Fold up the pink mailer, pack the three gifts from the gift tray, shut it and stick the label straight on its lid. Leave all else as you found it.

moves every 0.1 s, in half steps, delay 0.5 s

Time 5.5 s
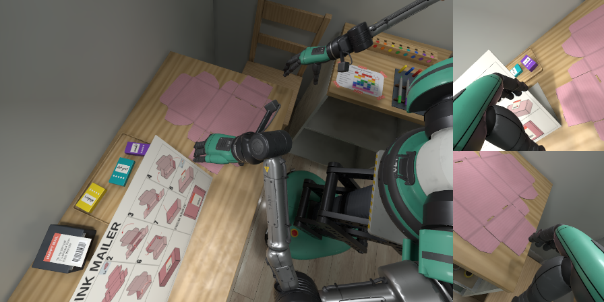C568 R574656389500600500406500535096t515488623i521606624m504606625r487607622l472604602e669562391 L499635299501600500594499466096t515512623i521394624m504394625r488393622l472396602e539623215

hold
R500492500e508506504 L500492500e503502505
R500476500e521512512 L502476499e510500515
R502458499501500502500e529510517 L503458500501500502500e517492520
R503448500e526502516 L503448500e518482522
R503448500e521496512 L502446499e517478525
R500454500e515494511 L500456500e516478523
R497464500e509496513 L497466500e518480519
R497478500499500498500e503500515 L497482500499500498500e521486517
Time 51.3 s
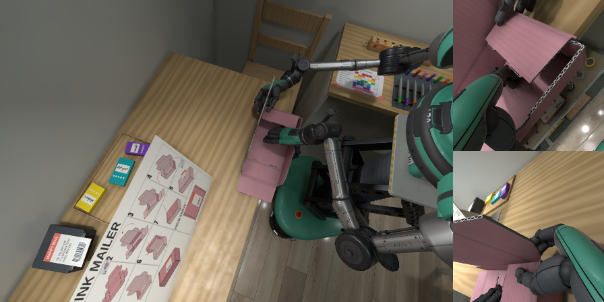C568 R543674362480521404408531526021t521538623i523579625m507568625r490541562l478540556e658644398 L564687328511598482580481444096t499501621i521370606m505383611r487369605l469376585e594651241

R498516494
R497516492
R497516492t494498500
Rm500499500
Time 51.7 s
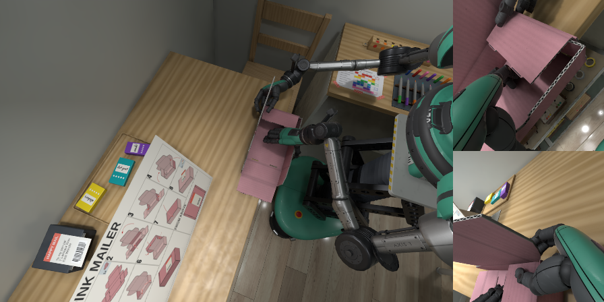C568 R543675362480521404408531526021t521537624i523579625m507569625r490541564l479540558e658644398 L564687328511598482580481444096t499501621i521370606m505383611r487369605l469376585e594651241

hold
hold
L513518494
L513506494491502487500
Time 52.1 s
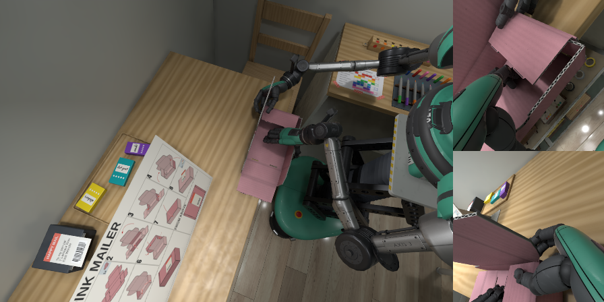C568 R543676362480521404408531526023t522536624i523579625m507568625r490541565l479540558e658645398 L564687328511598482581481444096t499501621i521370606m505383611r487369605l469376585e594651241

R499512496 L506488501t499499500
L497474507494502487500t499500500
R501510494 L493476507496502491500
hold
hold
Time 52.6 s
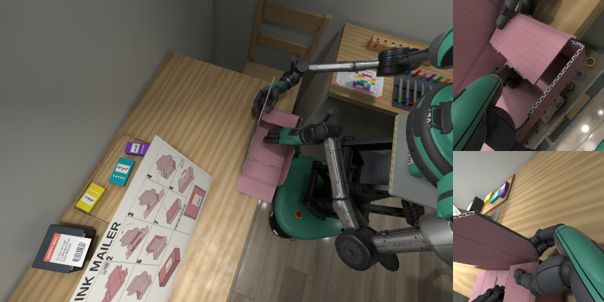C568 R543676362480521404408531526024t522535624i523579625m507568626r490541565l479540558e657645398 L564686328511598481580480444096t499500621i521370606m505382611r487369605l469376585e594651241

L492498503503500505500
L485496506507498510500
R500512497 L488498504506498508500
L496500501502500503500
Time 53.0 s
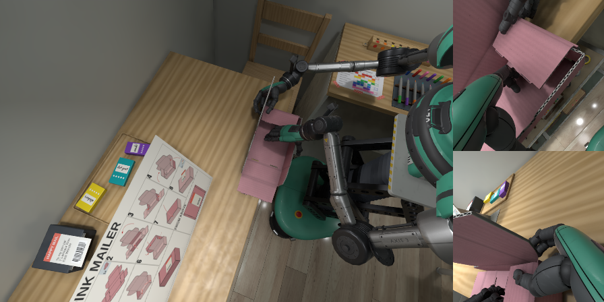C568 R543676362480521404408531526025t522534624i523579625m507568626r490541565l479540558e657645398 L565682328516596478579474444096t498500621i521370607m508392617r487369605l469376585e592650244

hold
hold
Lt501500500i500501501
Lt504503501i500507507m500500502r500501501
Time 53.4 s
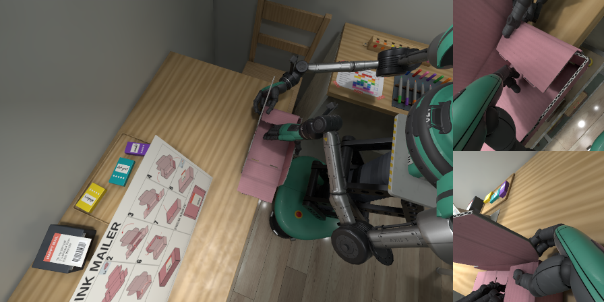C568 R543676362480521404408531526025t522534624i523579625m507568626r490541565l479540558e657645398 L563681329513597480580478444096t498500621i521370607m508393617r487369605l469376585e592650244

Lt509507502i500512512m498500505r500507506l500502503
Lt511509501i500519514m498502505r500513511l500505506
Lt512508501i500516511m497502506r500516512l502514514
Lt506506500i500512506m498501504r500517511
Lt505504500i500506503l502514511
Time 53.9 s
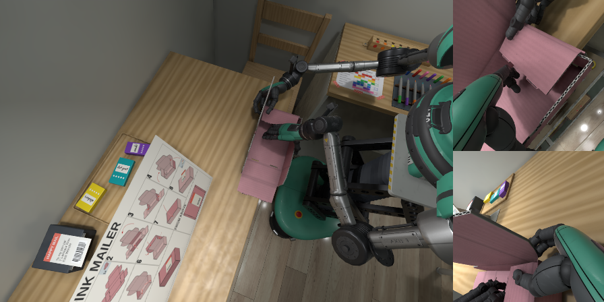C568 R542676362480521404408531526025t522534624i523579625m507568626r490541565l479540558e657645397 L562681329512597481580479444096t499500621i521371607m508393617r487369605l469376585e592650244

Lm499500501r500507504
hold
L492500503
L480500507
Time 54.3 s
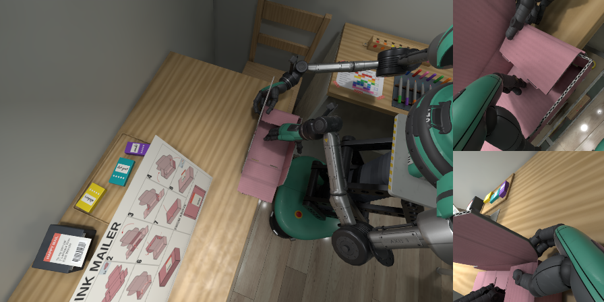C568 R542676362480521404409531526025t522534624i523579625m507568626r490541565l479540558e657645397 L562681329512597481580479444096t512510623i521389622m505394624r487384616l470385595e592650244

L475500510
L477500509
L482500506
R502510496 L486502505t500497501
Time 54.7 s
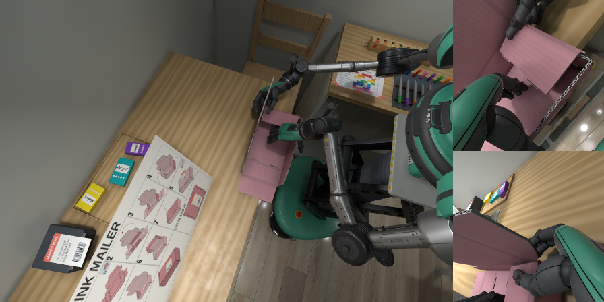C568 R542676362480521404409531526025t522534624i523579625m507568626r490541565l479540558e657645397 L562681329512597481580479444096t515512623i521394624m504394625r487393622l472396602e592650244

R502510496 Lt500496501
Lt500495502
R500510497 L499486498t500494502
R500512497 L503460493
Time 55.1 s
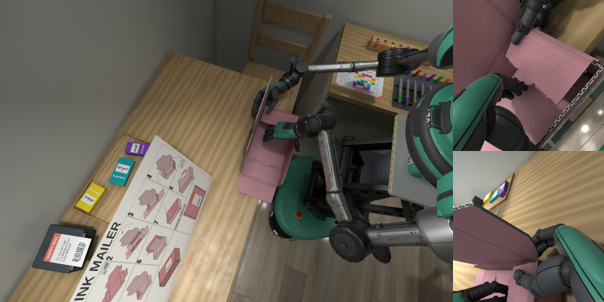C568 R542677362480521404409531526025t521534624i523579625m507569626r490541565l479540558e657645397 L558681331512597481580479444096t515515622i521394624m504394625r487393622l472396602e590650246

L506438491500504500500
L510426493498508501500
L515436504497522502500t500501500
L517462520496540505500t500502499
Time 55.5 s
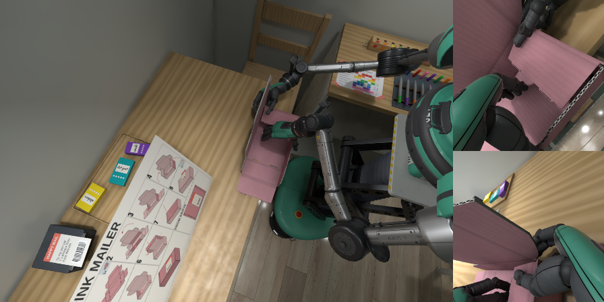C568 R542677361480521404409531526025t521534624i523579625m507569626r490541565l479540558e657645397 L557681332512597481580479444096t515515622i521394624m504394625r487393622l472396602e589649247

L520486532495552506500
L520496535494556509500t500501500
L520498535494556509500
L520500535496556508500
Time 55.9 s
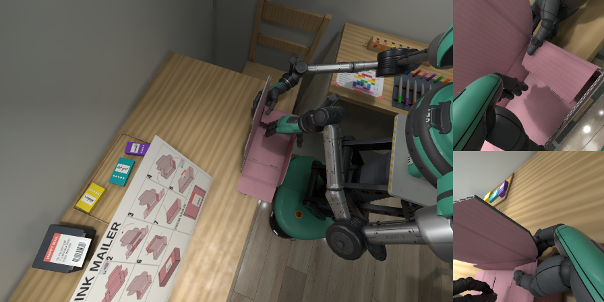C568 R542677361480521404409531526026t521533624i523579625m507569626r490541565l479540558e657645397 L558668330510598480578480440096t515510624i521394624m504394625r487393622l472396602e587648247

L518500536496556508500
L520500535496556508500
L520500535496554508500
L519500533495554506500
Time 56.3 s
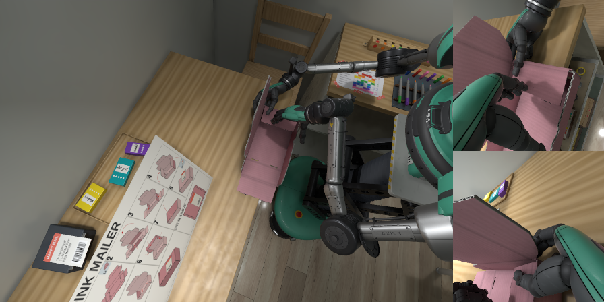C568 R542677361480521404409531526026t521533624i523579625m507569626r490541565l479540558e657645397 L562665337496597475551481416096t515512623i521394624m504394625r487393622l472396602e582646250

L519500533495556506500
L519500533496556508500
L518500532496554508500
L518500529496552508500
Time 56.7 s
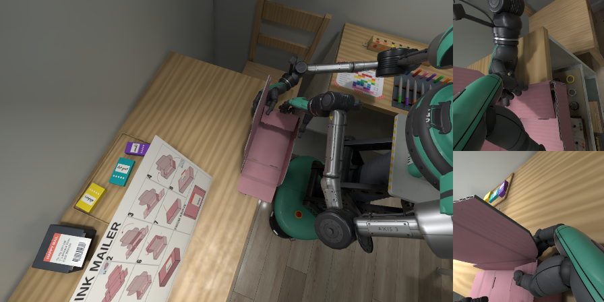C568 R542677361480521404409531526026t521533624i523579625m507569626r490541565l479540558e657645397 L566665344480595476514479403096t515512623i521394624m504394625r487393622l472396602e578643253

L513500522496538505500
L505500511498518501500
hold
hold
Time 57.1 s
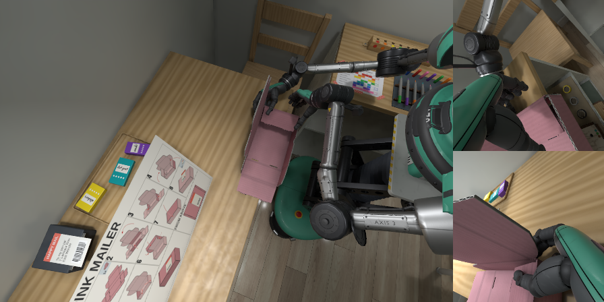C568 R542677361480521404409531526026t521533624i523579625m507569626r490541565l479540558e657645397 L569665352466593484476475406096t515512623i521394624m504394625r487393622l472396602e574639258

L500510500t500496501i500506501m500503500r500503500l500502501
L500522500t500490501i500512501m500508500r500508500l501506503
L500530500t500486501i500515501m500512500r500511500l501508504
L500530500t500488501i500513500m500512500r500511500
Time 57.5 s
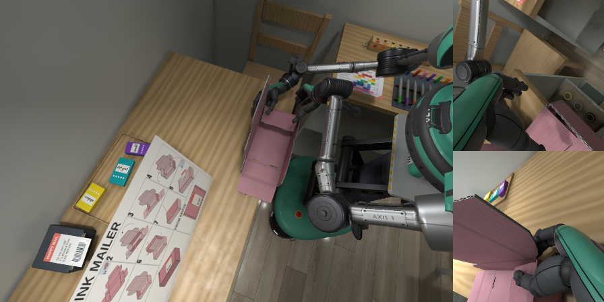C568 R542677361480521404409531526026t521533624i523579625m507569626r490541565l479540558e657645397 L571665356461591490456472415096t515512623i521394624m504394625r487393622l472396602e571637262

L500528500i500512500m500512500r500511500l500506503
L498526501i500512500m500512500r500511500l500508503
L498524501503502500500t500499498i500512500m500512500r500511500l500509502
L500518500504502499500t500493499i500505500m500512500r500511500l500510501
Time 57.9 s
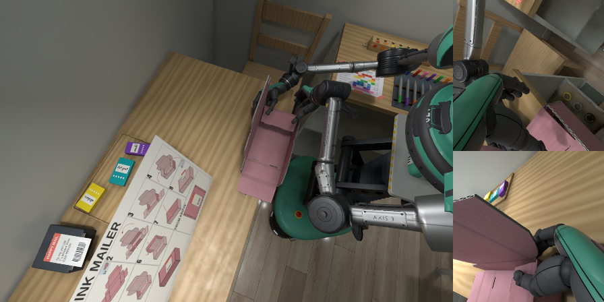C568 R542677361480521404409531526026t521533624i523579625m507569626r490541565l479540558e657645397 L571668356461591490456472414090t515507624i521403625m504399625r488399622l472400604e572637261

L500514500505500497500t500491500i500505500m500505500r500510500l500512500
L498512501505500497500t500489500i500502500m500505500r500505500l500505500
L498514501503500498500t500497500i500503500m500501500r500507500l500506500
L500516500504500499500t500496500i500503500l500505500
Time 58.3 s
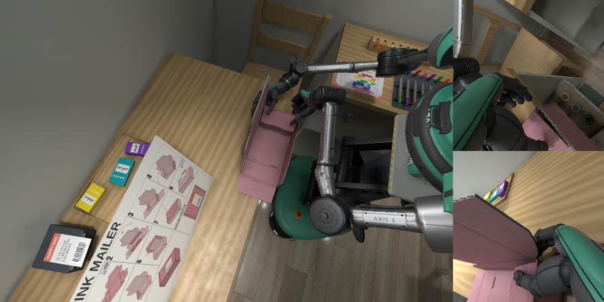C568 R542677361480521404409531526026t521533624i523579625m507569626r490541565l479540558e657645397 L571674356461591490456472414064t515496625i521419625m504415625r488413622l473409609e573639260

L499514498506500498500t500494499i500506499m500504499r500506500l500507500
L497510495507500495500r500505500l500507500
L495508493508500494500t501494499i500505499m500505499r500505500l500506500
L497510495509500496500t501495500i500504500m500504500r500505500l500505500
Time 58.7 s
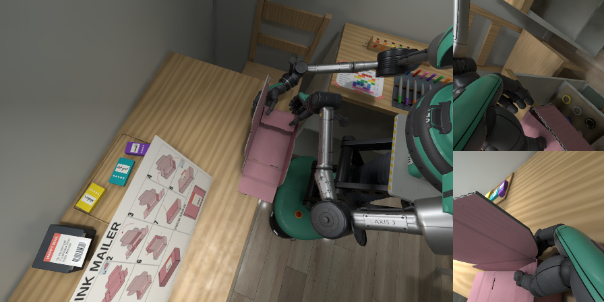C568 R542677361480522404409531526026t520533625i523579625m507569626r490541565l479540558e657645397 L571677356462592494456476414049t516489625i521425625m504424625r488424622l473421609e574640258

R503504500 L497512495508500497500t501495500l500504500
R503502500 L497512495507500495500t500497501i500493501m500496501r500492500l500492500
R503498500 L495512493508500494500i500491501
R503492500 L495512493509500496500t501499501
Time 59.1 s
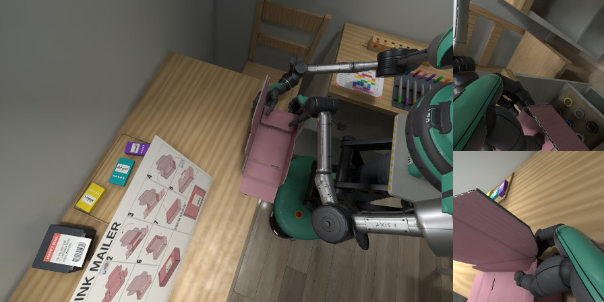C568 R542677361480522404409531526026t520533625i523579625m507569626r490541565l479540558e657645397 L571679355464593497455480413040t515484624i521431625m504427625r488431622l473429609e575641256

R500490500 L497510495508500497500t501498500i500497500m500499500
R500488500 L497510495508500497500i499500500
L498508497505500497500i500501500
hold
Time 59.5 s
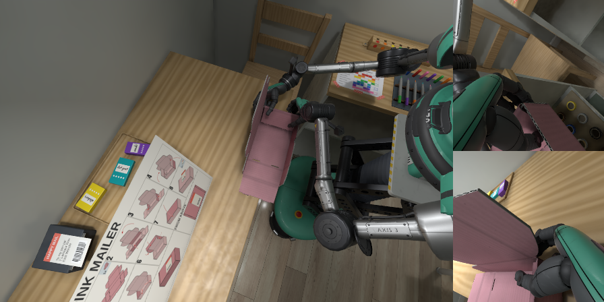C568 R542677361481522404409531526026t519534624i523579625m507570626r490541565l479540558e657645397 L571681355467594503455486412037t515481624i521430625m504428625r488430622l472428609e576642252

hold
hold
hold
hold
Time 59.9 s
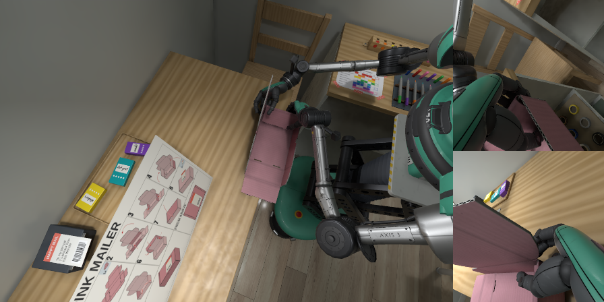C568 R543675361481522404409531526025t516534624i523579625m507568626r490541565l479540558e658645398 L570683354469595508455493411040t515481624i521425626m504426625r488425622l472423609e578642248

R501498502
hold
Rt500498500m500502499
Rt500484500m500508499
Lt501500500
Rt499492500i500492500m500501500r500499501l500500501 L498502501m500505500r500506500l500505500
